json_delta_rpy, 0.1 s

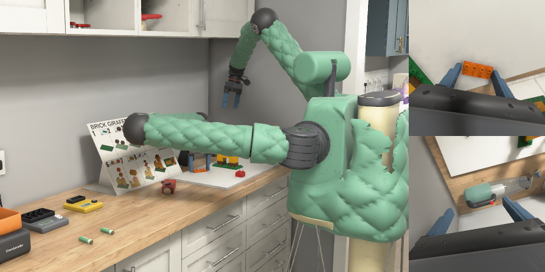R 732 -467 259, 11 14 -98, -1 99 14, 110. L 645 -40 28, 0 0 -100, 58 82 0, 68. Camera -545 1833 576, 52 -84 -18, -85 -53 0

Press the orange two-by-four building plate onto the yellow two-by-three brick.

{"left": {"grip": 0.50}}
